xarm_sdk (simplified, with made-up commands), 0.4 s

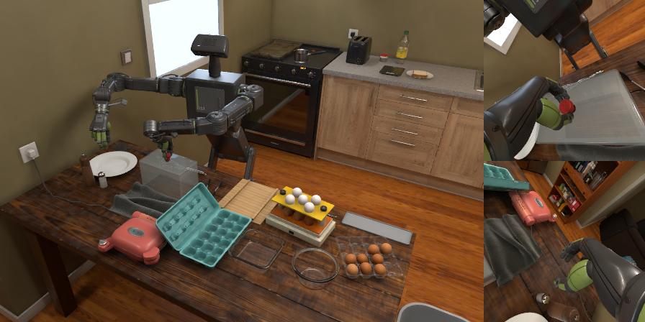R 523 -351 1053, 0 0 -100, 95 30 0, 42, tips 15 18 125, 24 75 126, 7 75 126, -10 41 66, -22 40 59. L 390 -112 959, -1 0 -100, 99 11 -1, 26, tips 15 -26 124, 23 -67 125, 6 -68 125, -10 -42 56, -22 -42 51. Base. Camera 1808 750 1910, -81 -27 -52, -32 95 1
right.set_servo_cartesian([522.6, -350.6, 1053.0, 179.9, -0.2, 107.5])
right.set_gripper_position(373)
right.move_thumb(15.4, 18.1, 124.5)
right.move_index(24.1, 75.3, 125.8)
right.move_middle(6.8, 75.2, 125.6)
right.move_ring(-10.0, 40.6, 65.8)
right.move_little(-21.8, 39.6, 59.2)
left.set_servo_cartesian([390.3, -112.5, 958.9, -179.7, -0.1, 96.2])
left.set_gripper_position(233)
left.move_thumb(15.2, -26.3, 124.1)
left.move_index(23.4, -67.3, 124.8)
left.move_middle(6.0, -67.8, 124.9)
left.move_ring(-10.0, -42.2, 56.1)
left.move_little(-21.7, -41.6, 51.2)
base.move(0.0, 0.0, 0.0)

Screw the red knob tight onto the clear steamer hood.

right.set_servo_cartesian([522.6, -350.5, 1053.0, 179.9, -0.2, 107.4])
right.move_thumb(15.3, 18.3, 124.5)
right.move_ring(-10.0, 40.6, 65.1)
right.move_little(-21.6, 39.6, 59.2)
left.set_servo_cartesian([390.6, -112.4, 958.9, -180.0, -0.1, 99.4])
left.set_gripper_position(269)
left.move_thumb(14.9, -23.1, 124.1)
left.move_index(23.5, -70.5, 124.9)
left.move_middle(6.0, -71.1, 124.9)
left.move_ring(-10.0, -41.3, 56.1)
left.move_little(-21.4, -41.5, 51.2)
base.move(0.1, 0.1, 0.0)
